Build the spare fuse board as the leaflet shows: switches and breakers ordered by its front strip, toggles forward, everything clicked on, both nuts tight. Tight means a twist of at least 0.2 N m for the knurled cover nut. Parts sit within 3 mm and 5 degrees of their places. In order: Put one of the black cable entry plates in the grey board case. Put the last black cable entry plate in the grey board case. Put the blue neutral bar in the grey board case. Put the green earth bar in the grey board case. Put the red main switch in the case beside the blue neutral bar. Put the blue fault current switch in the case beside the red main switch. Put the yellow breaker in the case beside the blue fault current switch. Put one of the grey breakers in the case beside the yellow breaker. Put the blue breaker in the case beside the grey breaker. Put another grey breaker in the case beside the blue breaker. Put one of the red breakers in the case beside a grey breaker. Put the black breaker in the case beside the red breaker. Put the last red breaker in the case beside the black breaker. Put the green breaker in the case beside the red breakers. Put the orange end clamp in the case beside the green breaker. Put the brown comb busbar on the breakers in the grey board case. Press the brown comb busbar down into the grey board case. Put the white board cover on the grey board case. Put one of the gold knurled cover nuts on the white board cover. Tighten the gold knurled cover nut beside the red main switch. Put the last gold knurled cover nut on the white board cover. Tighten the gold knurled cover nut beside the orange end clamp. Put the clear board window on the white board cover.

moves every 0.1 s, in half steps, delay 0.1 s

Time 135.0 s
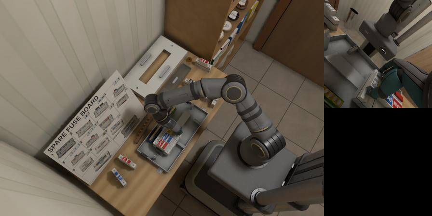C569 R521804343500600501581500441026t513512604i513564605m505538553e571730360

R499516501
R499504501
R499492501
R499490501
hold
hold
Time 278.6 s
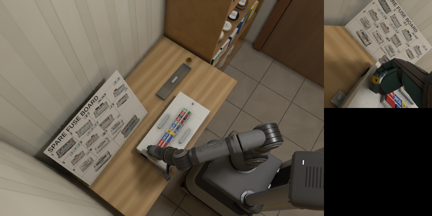C569 R501801314496600502419496558018t513523604i520554605m506554605e600739318

hold
hold
Rt500506499i500498500m500497499
Rt499500500i500499500m500499500
Rt500499500i500501500m500501500
Rt500498500i500502500m500502500
Rt500498500i500503500m500502500
Rt500497500i500503500m500503500
Rt500493500i500507500m500508500
Ri500507500
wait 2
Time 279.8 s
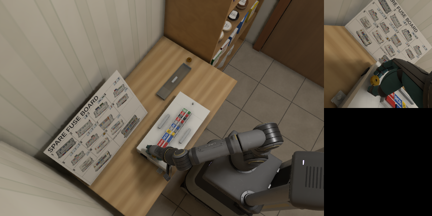C569 R501801314496600502419496558033t513516605i520562605m506563605e600739318

hold
hold
R500500503500500497500
R498498504496500493500
R497498506495500491500
hold
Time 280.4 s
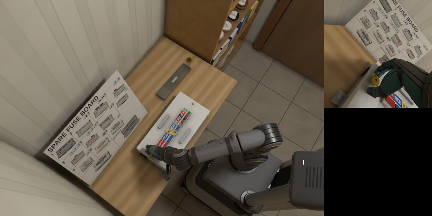C569 R501801315498600502419498558038t513514604i520564605m506565605e600739318

hold
hold
hold
R493500510
R482498513
R470498503
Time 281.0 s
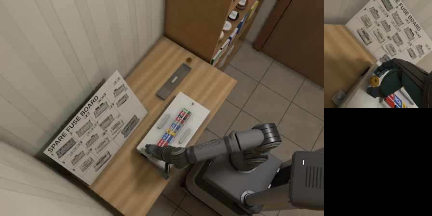C569 R500801315500600500419500558038t513514604i520564605m506565605e598739319

R462498491499500501500
R456500497
R457500512t500504500
R473500533t500505500
R495500545t499505500
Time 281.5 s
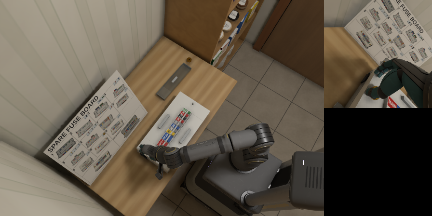C569 R493801315500600500419500558041t514511605i520564605m506565605e592741319

R518500549
R535500547t494503499
R546502526t490499500
R547502498t490494500
R528502471t494492500
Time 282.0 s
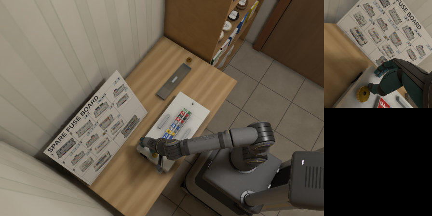C569 R495801323500600499419500559030t515521604i520564605m506565605e595740320

R506500459t500496500
R484498455t502497500
R469498460t505499501
R457500480t508501501
R456500505t509505501
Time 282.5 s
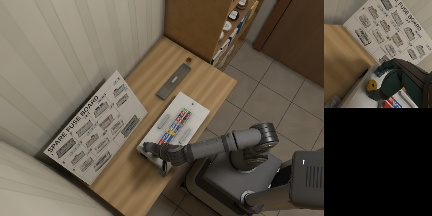C569 R497801316500600500419500558043t506509604i520564605m506565605e596740319

R472500531t506508500
R495500545t503507500
R518498549t500505499
R533500545t496503500
R543500526t493500500
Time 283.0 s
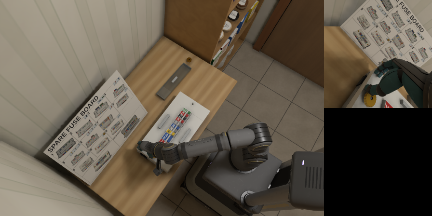C569 R492801319500600499419500558035t522517604i520564605m506565605e592741319

R547502501t491495501
R529502473t491491501
R509502457t493489501
R485502454t496488501
R469500458t501490500
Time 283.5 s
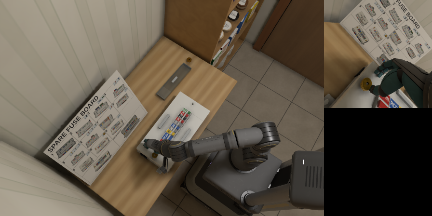C569 R499801320500600500419500558033t508519604i520564605m506565605e598740319

R458500478t506494501
R456500502t509500501
R472500529t509505501
R492500545t507509500
R516500550t503512500
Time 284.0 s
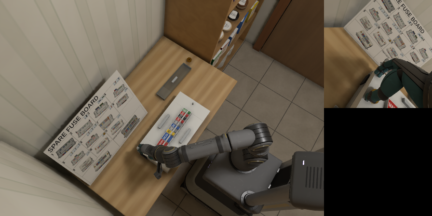C569 R492801316500600500419500558049t513503604i520564605m506565605e591741319

R532500547t498513499
R544500530t492512500
R546502509t484509500
R535502487t479502501
R514504465t480491502
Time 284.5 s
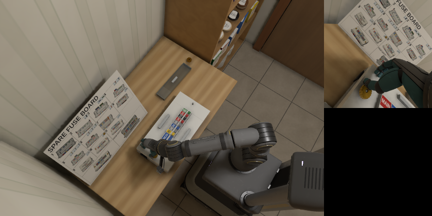C569 R496801321499600499419500559025t529527602i520564605m506565605e596740320

R489504453t485484502
R471504453t492481503
R462504473t499478503
R461502493t505476504
R474502513t512477504
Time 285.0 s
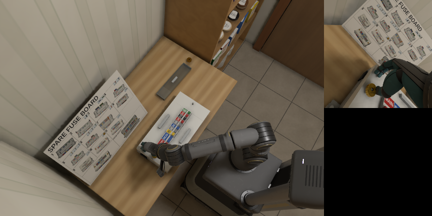C569 R495801317500600500419500559026t495526600i520564605m506565605e594741319

R495502527t518481504
R515502535t523486504
R531502534t525490503
R540504514t525493501
R543504491t521495500
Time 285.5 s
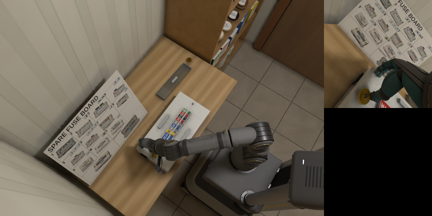C569 R494801322500600500418500558043t506508604i520564605m506565605e594741320

R528502469t516497500
R510500455t511500500
R505498458t507504500
R510500469t495508500
R514500482t490508500
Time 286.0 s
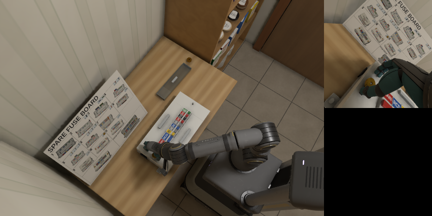C569 R499802317500600500419500558047t526505605i520564605m506565605e598740319

Rt489506500
Rt491504500
R501500501
hold
hold
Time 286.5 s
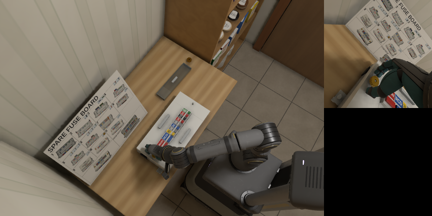C569 R500802315500600500419500558038t514513605i520564605m506565605e599739319

R491498508
R483498511
R472498502
R464498490
R458498495
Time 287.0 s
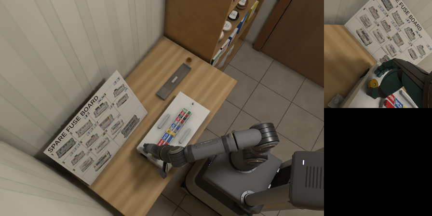C569 R498802316500600500419500558041t512511605i520564605m506565605e597740319

R456500511t502505500
R473500533
R495500545t500505499
R518498549500500500500t498504499
R535500547t495503499
